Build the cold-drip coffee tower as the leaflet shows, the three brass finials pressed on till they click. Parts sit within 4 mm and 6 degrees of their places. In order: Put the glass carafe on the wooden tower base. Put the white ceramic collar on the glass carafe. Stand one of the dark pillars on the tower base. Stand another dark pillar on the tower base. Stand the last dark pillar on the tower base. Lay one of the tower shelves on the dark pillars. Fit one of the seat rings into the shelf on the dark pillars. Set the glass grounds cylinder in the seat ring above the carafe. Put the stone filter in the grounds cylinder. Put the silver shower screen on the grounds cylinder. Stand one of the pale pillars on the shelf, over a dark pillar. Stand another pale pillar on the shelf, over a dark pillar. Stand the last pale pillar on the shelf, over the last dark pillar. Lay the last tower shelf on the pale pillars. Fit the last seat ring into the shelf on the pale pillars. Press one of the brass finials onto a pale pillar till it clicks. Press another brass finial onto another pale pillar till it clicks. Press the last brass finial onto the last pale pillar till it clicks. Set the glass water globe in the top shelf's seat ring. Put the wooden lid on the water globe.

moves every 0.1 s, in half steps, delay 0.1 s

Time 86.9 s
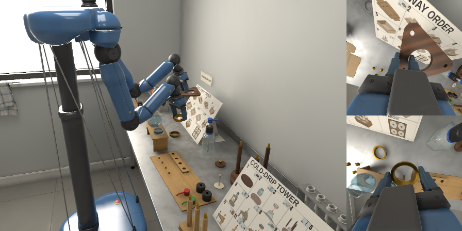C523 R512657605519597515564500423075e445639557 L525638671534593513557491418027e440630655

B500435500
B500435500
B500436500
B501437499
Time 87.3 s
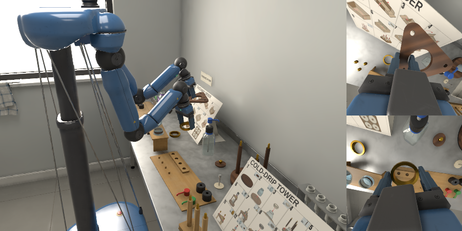C523 R521657577519597515564500423075e454639529 L533638642534593513557491418027e449630627

B501438499
B500440500
B500442500
B500445500
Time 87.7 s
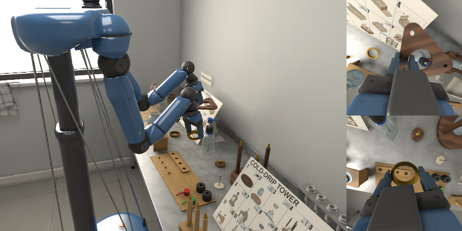C523 R529657550519597515564500423075e462639502 L542638616534593513557491418027e457630600

B500447500
B500450500
B500452499
B500456499
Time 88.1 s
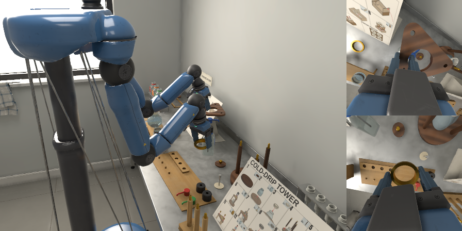C523 R536657528519597515564500423075e469639479 L548638594534593513557491418027e464630577

B501460500
B501464500
B500467500
B500471500
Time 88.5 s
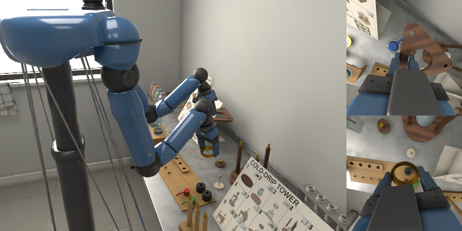C523 R541657511519597515564500423075e474639462 L554638577534593513557491418027e470630560

B500476500
B500481500
B500485500
B500490500
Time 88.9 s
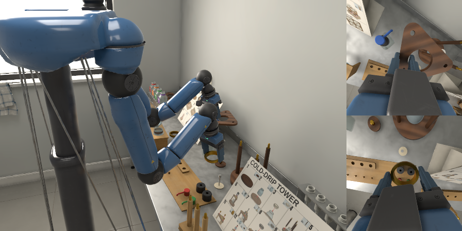C523 R544657501519597515564500423075e477639451 L557638567534593513557491418027e473630549

B500495500
hold
hold
hold
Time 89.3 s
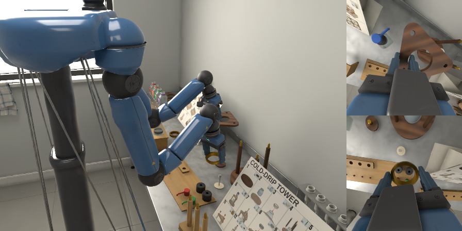C523 R545657500519597515564500423075e478639448 L557638565534593513557491418027e474630546

hold
hold
L510498489501508502500
L520500480503518503500
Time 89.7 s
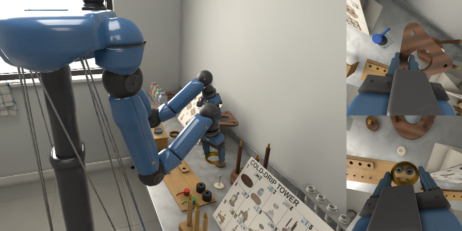C523 R544657500519597515564500423075e478639449 L557638565534593513556491418027e473630547

L536504472503526503500
L553504466503532503500
L567504462503536505500
L576504460504536507500
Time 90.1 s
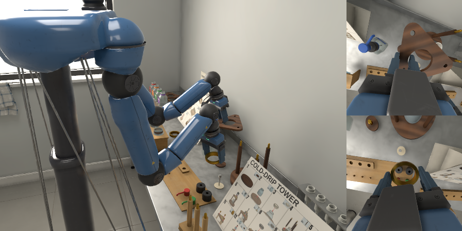C523 R544657500519597515564500423075e478639449 L567639559532594508537495407027e479627545

L582506458504536507500
L585506455503536505500
L585504453502536506500
L583504452502534506500
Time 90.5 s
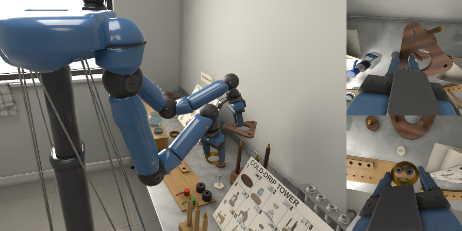C523 R545657500519597515563500423075e478639449 L585641549528596502510499401027e493616543

L576506451502532506500
L566510452500530506500
L550518462500524506500
L530528472501516504500
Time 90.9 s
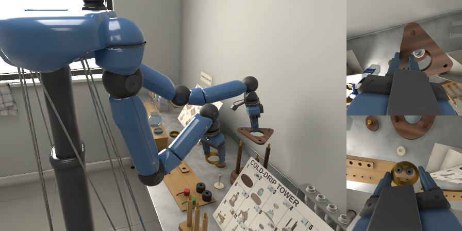C523 R545657500519597515563500423075e478639449 L601643539522597497487500401027e507598540

L512524484500508500500
L503510495
hold
hold
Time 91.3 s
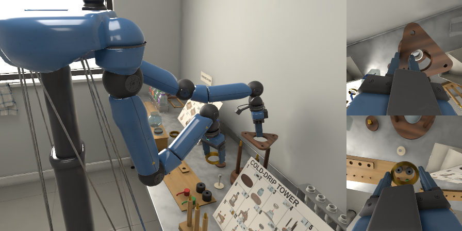C523 R545657500519597515564500423075e478639449 L604647536521598496481500402027e512591538

hold
hold
L486502485501500502500
L472506472
L470516473
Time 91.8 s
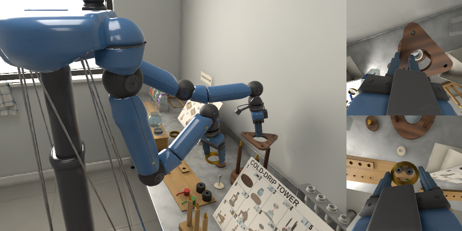C523 R545657500519597515564500423075e478639449 L603648535521598496481500402027e511593538

L477524481
L487522491
L498520499
L502522499
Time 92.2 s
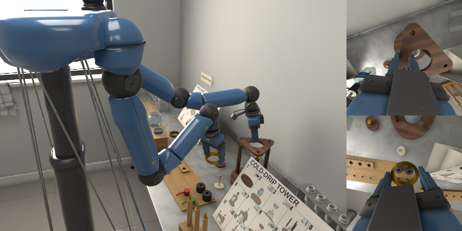C523 R544657500519597515564500423075e478639449 L598652530520598497481500402027e506600536

L500522500
L498522501
L498520501
hold
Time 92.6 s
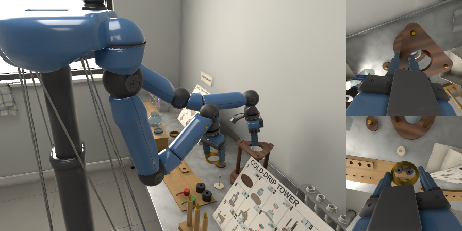C523 R545657500519597515564500423075e478639449 L598658530520598496481500402027e506600536

hold
L500500500
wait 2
L498502499501500502515
hold
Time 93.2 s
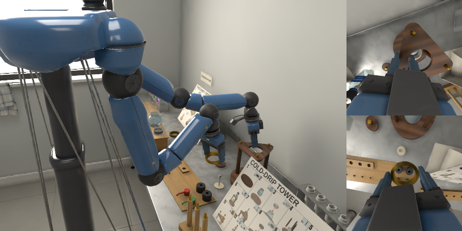C523 R544657500519597515564500423075e478639449 L598659530521598496481500402027e506600536

hold
hold
hold
hold
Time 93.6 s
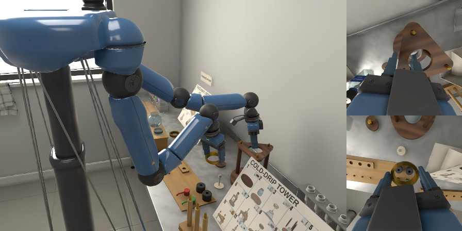C523 R544657500519597515564500423075e478639449 L598659530520598497481500402042e506600536

R501496502 L501494502
R513482509503500497500 L500476506499498498500
R527468518505500495500 L499456519499496496538
R549464529503502495500 L496450549500488492500
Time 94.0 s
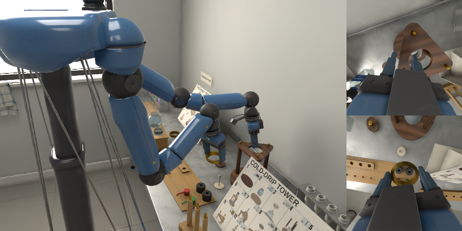C523 R546655501520597516564500423075e479638449 L598657531520598497482500402042e506600536

R568470538501504498500 L491452577501480487500
R579478543498506501500 L480458592500476485500
R583486542497506503500 L469466597500474485500
R584490538496506507500 L460470593501474487500
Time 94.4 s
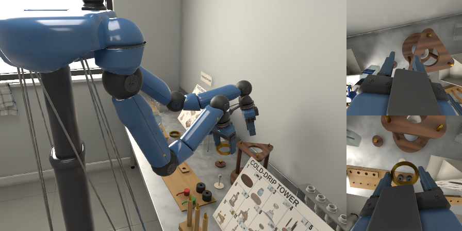C523 R560649508521596516561500421075e492633458 L596646545529596500495501400057e501607542

R585490534494506510500 L453474589501474487500
R586490529492506510500 L444478587501474489500
R587492525492506510500 L439484582502474491500
R584498522494508510500 L435488577502474491500
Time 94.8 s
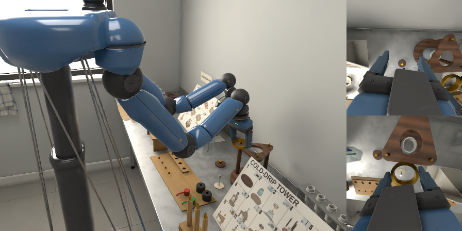C523 R579647516515598510558500418075e509620468 L586640566538592507515501401080e491617549

R579504517494508510500 L431490576502474491500
R554518509495506505500 L425494571500474494500
R528528503497502503500 L420496566500472494500
R508522500 L415498563501472496500
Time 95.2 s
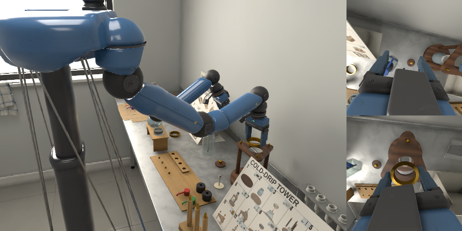C523 R595649520508600505553500415075e524603475 L571638583541590515535500406080e480625554

L412500560499472496500
L409504555499472496500
L408508551499472498500
L405512547499472498500
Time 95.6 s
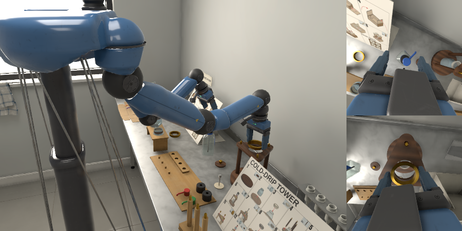C523 R597652520507600504553500415075e525602475 L551638596541588524554498416080e467632555

L404514543498472499500
L402518538498470501500
L401520532498470501500
L399524526497470503500
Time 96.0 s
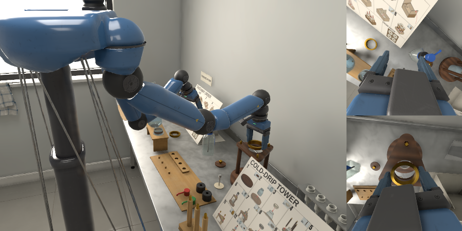C523 R597652520507600504553500415075e525602475 L530642606536588531571496430080e454637553

L401528524495470503500
L400534520495468503500
L400540513495468505500
L403544507493470506500
